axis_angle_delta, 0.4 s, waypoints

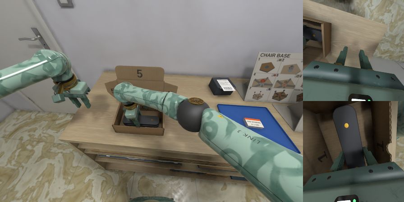R 507 72 34, -2 -20 -98, -100 7 0, 55. L 497 312 168, 1 0 -100, 7 100 0, 36. Base. Head 0 48. Camera 164 0 564, 67 0 -74, 0 -100 0

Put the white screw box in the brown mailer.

right position: 0.0 -0.1 0.0; gripper: 7.2
left position: 0.0 0.0 0.0
base: 0.0 0.0 0.0
